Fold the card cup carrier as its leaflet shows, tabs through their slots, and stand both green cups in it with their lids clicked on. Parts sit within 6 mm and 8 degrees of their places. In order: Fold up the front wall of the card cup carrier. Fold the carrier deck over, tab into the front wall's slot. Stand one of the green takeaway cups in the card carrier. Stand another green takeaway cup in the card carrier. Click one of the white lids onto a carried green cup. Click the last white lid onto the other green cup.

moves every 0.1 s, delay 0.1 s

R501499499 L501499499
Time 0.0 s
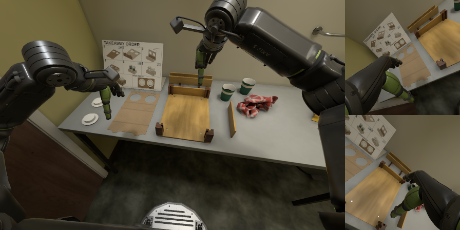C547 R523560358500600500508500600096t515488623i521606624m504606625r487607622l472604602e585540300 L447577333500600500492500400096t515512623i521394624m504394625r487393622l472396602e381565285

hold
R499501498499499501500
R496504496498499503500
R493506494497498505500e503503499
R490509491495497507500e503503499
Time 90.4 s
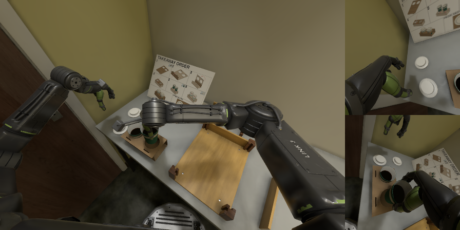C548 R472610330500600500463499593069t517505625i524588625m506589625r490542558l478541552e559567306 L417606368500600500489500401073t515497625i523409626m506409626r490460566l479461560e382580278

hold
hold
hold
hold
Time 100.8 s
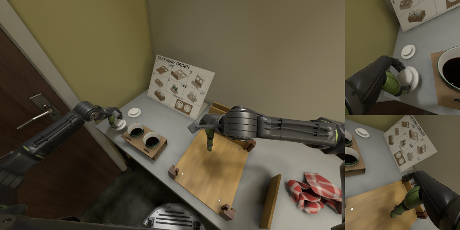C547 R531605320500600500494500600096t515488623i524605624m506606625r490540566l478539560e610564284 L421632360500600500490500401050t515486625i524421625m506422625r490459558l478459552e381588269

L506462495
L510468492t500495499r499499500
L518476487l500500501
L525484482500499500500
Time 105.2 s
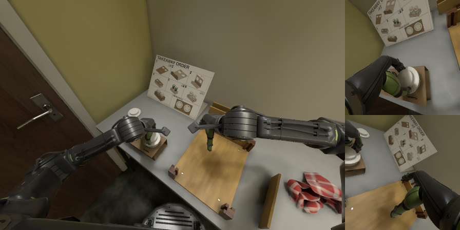C547 R531605320500600500494500600096t515488623i524605624m506606625r490540566l478539560e609564285 L473625331501600502492502400052t515490624i523423626m506423625r490458558l478459553e402603284

L499522498
hold
hold
L499517498
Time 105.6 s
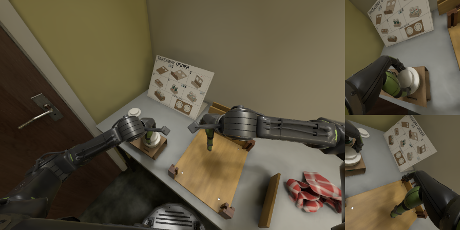C547 R531605320500600500494499600096t515488623i524605624m506606625r490540566l478539560e609564285 L474625332501600501492501400052t515491624i523424625m506424625r490458558l478459553e402603284

L499510498
L499502498
L499494498
L499491498
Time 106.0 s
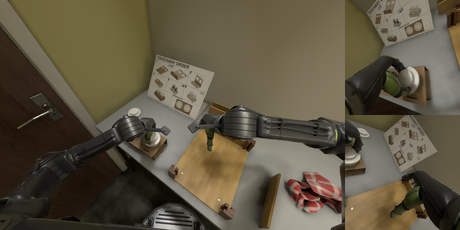C547 R531605320500600500494500600096t515488623i524605624m506606625r490540566l478539560e609564284 L473624330500600500492500400052t515489624i524422626m506422626r490458558l478459553e402602283

L500492498t500490499i500505499m500506498l500500499
hold
hold
hold
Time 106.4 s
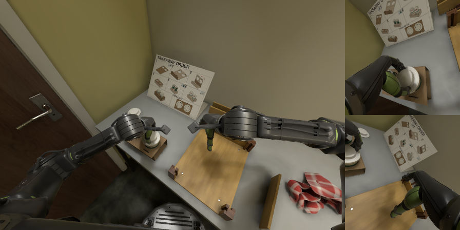C547 R531605320500600500494500600096t515488623i524605624m506606625r490540566l478539560e609564284 L473622330500600500492500400052t515489624i524422625m506423625r490458558l478459552e403602284

hold
hold
hold
hold
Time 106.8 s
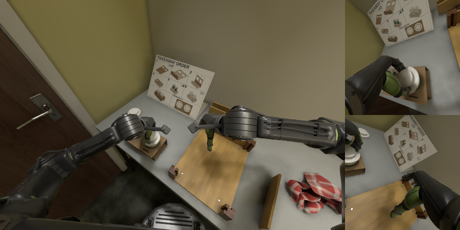C547 R531605320500600500494500600096t515488623i524605624m506606625r490540566l478539560e609564284 L473622330500600500492500400052t515489624i524423625m506423625r490458558l478459552e403602283

L500502499
L500505499
L500506499
L500505500t500492500i499503500m500504500
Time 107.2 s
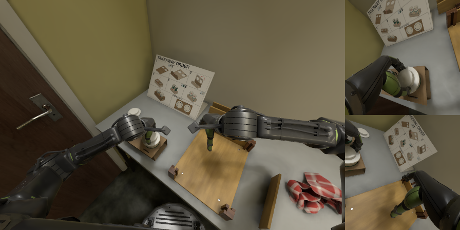C547 R531605320500600500494500600096t515488623i524605624m506606625r490540566l478539560e609564284 L473624330500600500492500400052t515489624i524422625m506423625r490458558l478459552e402603283

Lt500497500i500501500m500501500
Lt501501500i500498500m500499500
L499503499t501503500i500496500m500496500
Lt501504500i500494500m500494500
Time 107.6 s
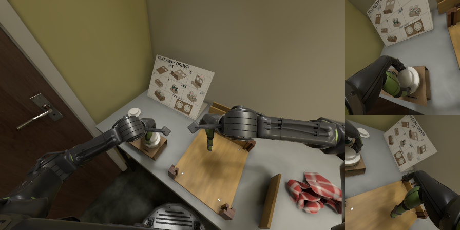C547 R531605320500600500494500600096t515488623i524605624m506606625r490540566l478539560e609564284 L473624330500600501492501400054t515491624i524422625m506422625r490458558l478459552e402603283

Lt500514500i500482500m500481500r500500502l500501503
Lt500515499i500480499m500480499
Lt500513499i499482498m500482499r500501506
Lt500502500i500497500m500492500l501502503
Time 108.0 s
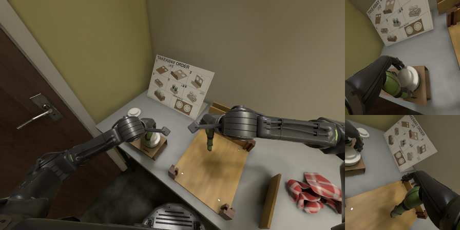C547 R531605320500600500494500600096t515488623i524605624m506606625r490540566l478539560e609564284 L473625330500600500492500400090t515507624i524402624m506401624r490459561l478460555e402603282

L500499499t500495501i500504501m500503501r500501505l501502503
L500497499m500506501r500500502
L500490499t500496500m500506500r500500502l501500502
L500481499t500498500
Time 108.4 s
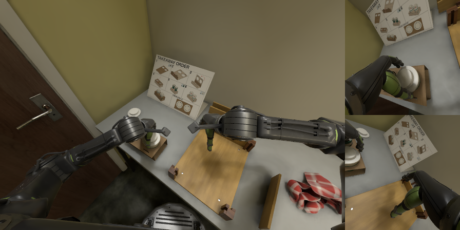C547 R531605320500600500494500600096t515488623i524605624m506606625r490540566l478539560e609564284 L473624330500600500492500400082t515502625i524405625m506405625r490459565l479462558e402603283

L499471501m500501500l500499501
L496467506t500499500m500501500l500499501
L489475518i500501500e496483512
L481486531i500501500
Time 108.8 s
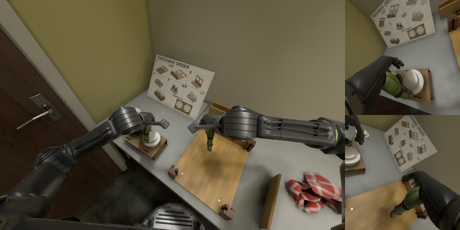C547 R531605320500600500494500600096t515488623i524605624m506606625r490540566l478539560e609564284 L472613332500600500492500400080t515501624i524405625m506406625r490459566l479461559e403597288

L475493539t500495500i500503500m500503500r500500499l500500499
L472497543t500499500i500501500m500501500r500501500l500500501
L472498543l500500501
L473498543t500501500i500501500
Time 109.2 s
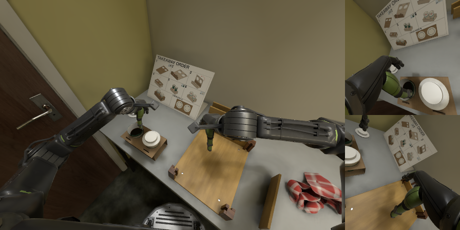C547 R531605320500600500494500600096t515488623i524605624m506606625r490540566l478539560e609564284 L461611350500600499492499400076t515498624i524407625m506408625r490460566l479461559e399592289

L473498543501501500500i500501500
L473498544t500499500m500501500
L473498544
L474499543
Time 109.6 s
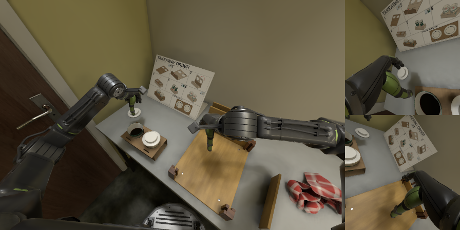C547 R531605320500600500494500600096t515488623i524605624m506606625r490540566l478539560e609564283 L448611372500600499491499400075t515498625i524408625m506408625r490460566l479461560e399588293

L475501540501501500500t500495500i500503500m500503500r500499499l500500499
L477504537t500499500i500501500m500501500r500499500
L481511530501500500500
L486519523
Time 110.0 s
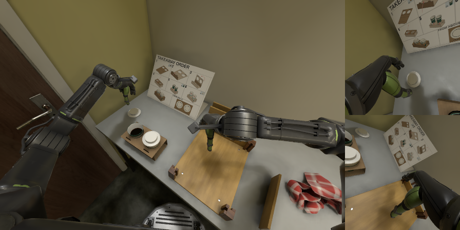C548 R531605319500600500494500600096t515488623i524605624m506606625r490540566l478539560e609564283 L438612387500600499490499401071t515496625i524410625m506410625r490460566l478461559e404584298

L491527515t500501500
L496533508
L499539503
L500540500
